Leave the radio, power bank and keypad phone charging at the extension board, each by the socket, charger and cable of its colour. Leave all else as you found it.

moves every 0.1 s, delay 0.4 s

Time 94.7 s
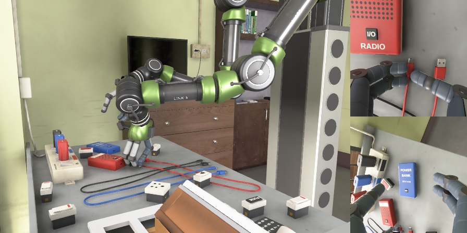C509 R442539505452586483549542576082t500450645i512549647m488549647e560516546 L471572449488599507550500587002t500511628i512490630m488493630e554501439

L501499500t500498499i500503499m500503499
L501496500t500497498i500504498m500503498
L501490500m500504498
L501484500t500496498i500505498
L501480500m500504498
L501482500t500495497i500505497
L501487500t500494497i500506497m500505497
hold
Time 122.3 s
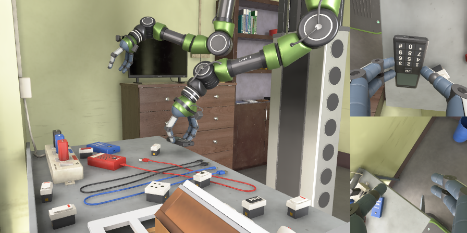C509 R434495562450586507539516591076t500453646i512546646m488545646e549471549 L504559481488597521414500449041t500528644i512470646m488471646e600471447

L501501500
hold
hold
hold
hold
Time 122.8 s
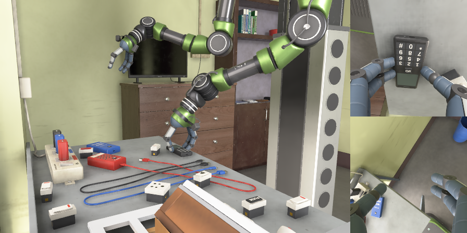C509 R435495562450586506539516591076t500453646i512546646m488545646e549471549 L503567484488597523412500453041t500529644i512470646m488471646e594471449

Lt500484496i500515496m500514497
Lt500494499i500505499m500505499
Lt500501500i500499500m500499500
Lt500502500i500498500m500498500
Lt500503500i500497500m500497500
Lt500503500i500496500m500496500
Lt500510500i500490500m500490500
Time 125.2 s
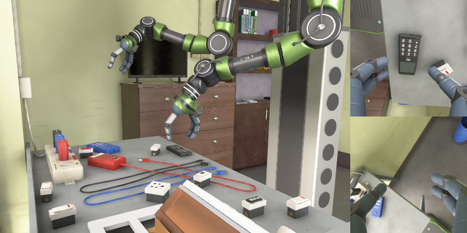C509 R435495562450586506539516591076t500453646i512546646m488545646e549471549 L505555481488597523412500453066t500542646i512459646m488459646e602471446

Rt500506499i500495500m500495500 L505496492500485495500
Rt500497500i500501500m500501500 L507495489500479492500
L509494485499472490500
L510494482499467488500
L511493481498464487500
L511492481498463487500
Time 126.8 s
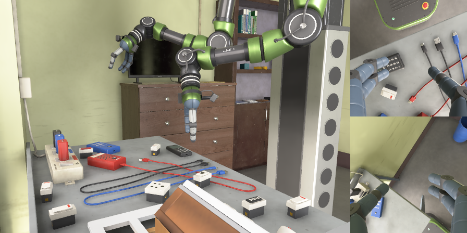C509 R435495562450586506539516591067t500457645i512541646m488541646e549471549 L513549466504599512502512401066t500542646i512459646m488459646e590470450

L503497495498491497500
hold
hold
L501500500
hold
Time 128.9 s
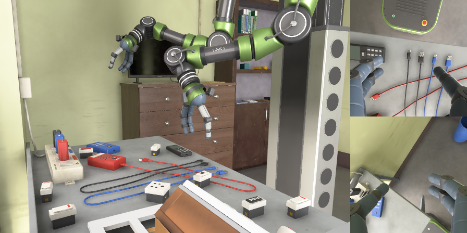C509 R435495562450586506539516591067t500457645i512541646m488541646e549471549 L518547458513599507551499414087t500552648i512448649m488448649e583469450

Lt500496500i500504500m500504500
Lt500488500i500512500m500512500
L501501499501500501500
L501502499t500490499i500510499m500510499
L502503499t500490499i500511499m500510499
L502504500t500489500i500511500m500511500
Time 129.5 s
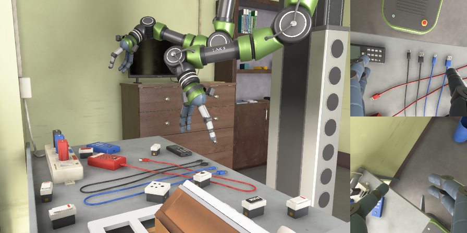C509 R435495562450586506539516591067t500457645i512541646m488541646e549471549 L518547458513599507551499414126t500574646i512427647m488427647e583469450

L502505500t500488500i500512500m500511500
L501506500t500488498i500513496m500512498
L501506500t500488494i500512493m500511494
L501506500t500487488i500514486m500512488
L501505500t500487486i500512488m500513486
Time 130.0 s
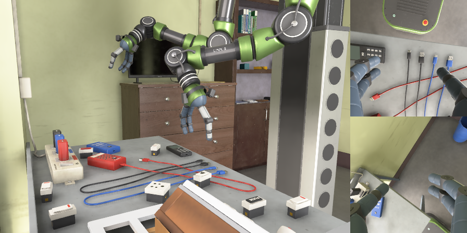C509 R435494562450586506539516591067t500457645i512541646m488541646e549471549 L518548458512599508551501414096t500558645i512444646m488444647e583469450

L500505499t500489490i500511492m500511490
L501505499t500490495i500510497m500511495
L501505499t500491498i500506498m500510498
L501505500t500494499i500506499m500506499
L501506500t500494500i500505500m500505500
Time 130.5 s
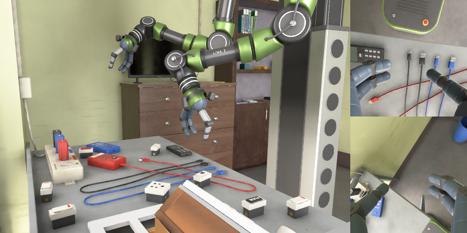C509 R435495562450586506539516591067t500457645i512541646m488541646e549471549 L518550458512599508551501414052t500536635i512468634m488466636e582468450

L501506500t500497498i500502499m500502499
L501506499t500487493i500509496m500510496
L501505499t500496498i500503499m500503499
L501505499t500489495i500509497m500509497
L501505500t500505504i500498502m500497502
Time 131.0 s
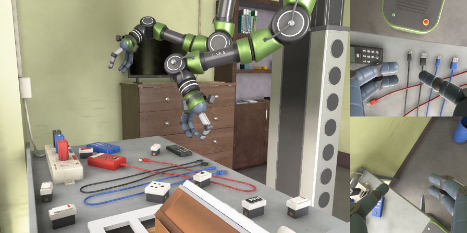C509 R435495562450586506539516591067t500457645i512541646m488541646e549471549 L518553458512599508551501414028t500523629i512478630m488478630e581468450

L501505500
L501505500
L501504500
L501503500
L501503499
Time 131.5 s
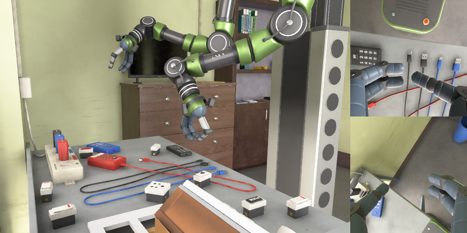C509 R435495562450586506539516591067t500457645i512541646m488541646e549471549 L518556458512599508551501414010t500513625i512486628m488486628e580468451

L501503499
L501503499
L501502500
L501502500
L501502500
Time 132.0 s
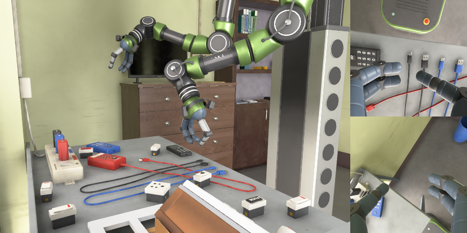C509 R435495562450586506539516591067t500457645i512541646m488541646e549471549 L518557458512599508551501414021t500520629i512482630m488481630e579468451

L502503500
L502503499
L501503499
L501502499
L501502500
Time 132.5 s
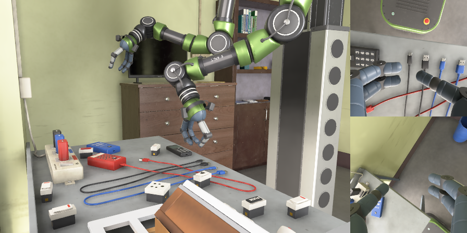C509 R435495562450586506539516591067t500457645i512541646m488541646e549471549 L517559458512599507551500414021t500520629i512482630m488481630e578467451

L501502500
L501503500
L501503500
hold
L501502500
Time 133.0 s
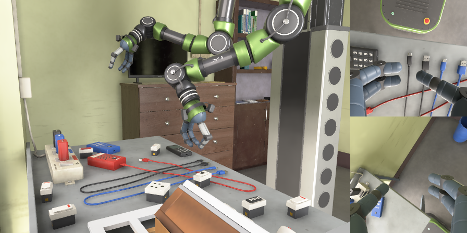C509 R435495562450586506539516591067t500457645i512541646m488541646e549471549 L518560458512599508551501414021t500520629i512482630m488481630e578467451

hold
L501501499
hold
hold
hold
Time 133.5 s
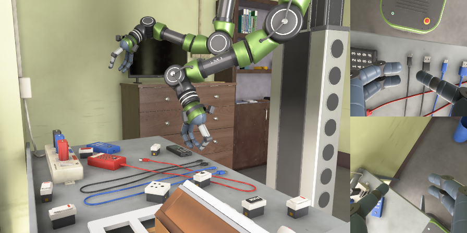C509 R435495562450586506539516591067t500457645i512541646m488541646e549471549 L518561458512599507551500414021t500520629i512482630m488481630e577467451

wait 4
L502504499499499500500
L503508499499497500500
L503514499499496500500
L502519499500496500500
R501499499 L502520499500497500500
L501517499
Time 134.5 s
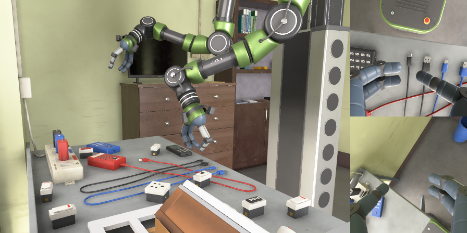C509 R435494562450586506539516591067t500457645i512541646m488541646e549471549 L518563458512599507551500414021t500520629i512482630m488481630e577467451

L501512499500499500500
L501508499
L502505499
L502503500
L501502500
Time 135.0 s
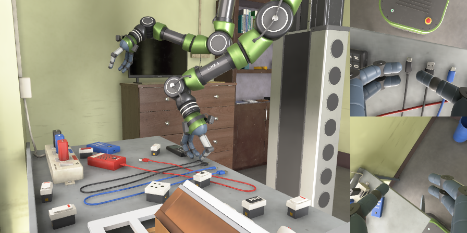C509 R435495562450586506539516591067t500457645i512541646m488541646e549471549 L518570458512599507555499416021t500520629i512482630m488481630e571465453

hold
Lm500500501
hold
hold
L501499499t500500501
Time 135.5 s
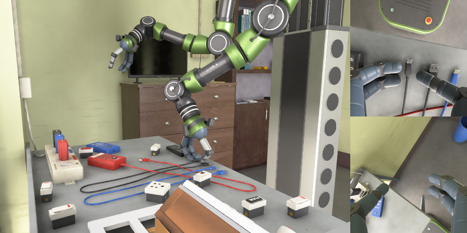C509 R435494562450586506539516591067t500457645i512541646m488541646e549471549 L518572458512599507555499417021t500520629i512482630m488481630e568464453

L501497499500501500500
L501498499m500499501
hold
L500500500
L500501500
hold
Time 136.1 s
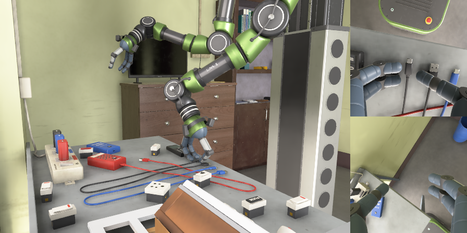C509 R435495562450586506539516591067t500457645i512541646m488541646e549471549 L518572458512599507555499417021t500520630i512482630m488481631e569464453

hold
hold
Lt500495500i500504501m500504500
Lm500505500
Lt500495500i500505500m500505500
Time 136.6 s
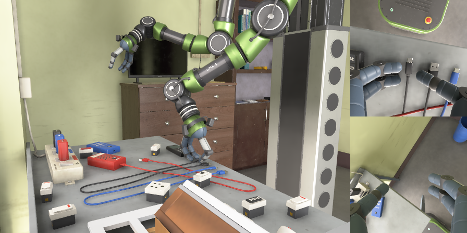C509 R435494562450586506539516591067t500457645i512541646m488541646e549471549 L518572458512599507555499416021t500520630i512482630m488481631e568463453

Lt500495500i500505500m500505500
Lt500495500i500505500m500505500
Lt500495500i500505500m500505500
Lt500495500i500505500m500505500
Lt500501500i500500499m500505500
L502501499i500500499m500505500
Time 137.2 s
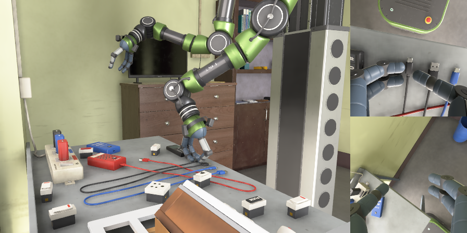C509 R435495562450586506539516591067t500457645i512541646m488541646e549471549 L518572458512599507555499416012t500515630i512486631m488486631e568463453

Lm500506499
Lt500496499i500503499m500502499
Lt500494497i500504498m500502498
Lt500494498
hold
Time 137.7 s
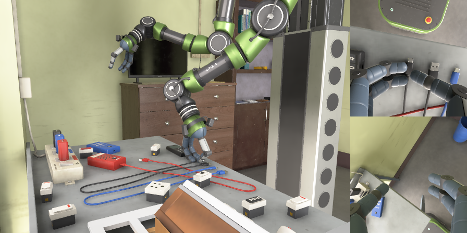C509 R435495562450586506539516591067t500457645i512541646m488541646e549471549 L518572458512599507555499416004t500512630i512489631m488492631e568463453

Li500504499
hold
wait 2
L502499500
L502496500
L502490500
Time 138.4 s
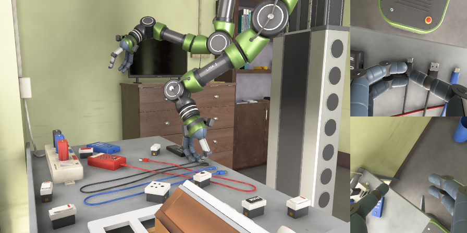C509 R435495562450586506539516591067t500457645i512541646m488541646e549471549 L518572458512599507555499416002t500510629i512489631m488493631e568463453

L501484499
L501481499t500496498i500504498
L501482499m500503498
L501488500t500495497i500505497m500504498
hold
hold
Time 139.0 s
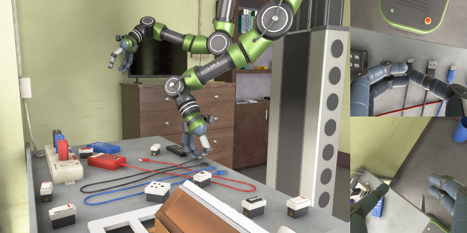C509 R435495562450586506539516591067t500457645i512541646m488541646e549471549 L518569458512599507555499416000t500509629i512490631m488493630e571465453

Lt500493496i500506497m500505497
hold
Lt500492495i500507496m500506497
R504501497499501500500 L501499500500498500500
R507504493498501499500 L501497500500494500500
R514512485496503496500 L500495501500488501500t500491494i500508496m500507496
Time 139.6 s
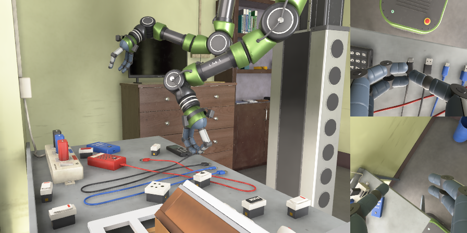C509 R435495562450586506539516591067t500457645i512541646m488541646e549471549 L518565458512599507555499416000t500509629i512490631m488493630e575466452

R522520476494505493500 L499493503500480503500
R531529467491507489500 L499492505500472506500t500490493i500509495m500508495
R538535460489509487500 L499492506501466508500
R542540455488510485500 L499493506502462508500t500489492i500510495
R544542453488510484500 L498494506503460507500
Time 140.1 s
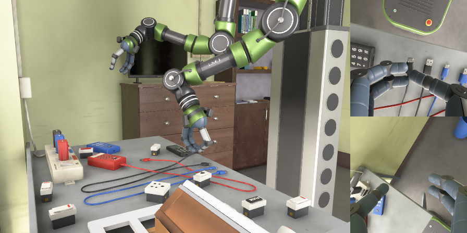C509 R437497559452588505542518589067t500457645i512541646m488541646e551471548 L518564458511599508562499421000t500509629i512490631m488494630e574466451

R544543452488511483500 L498496507503459504500t500488491i500511494m500509494
R544543452488511483500 L497498507502458500500
R543543452489511483500 L496500507502458496500t500487491m500510494
R543543452490511483500 L496502507502459492500
R543544453490511482500 L496506507502461490500t500486490i500512493m500511493
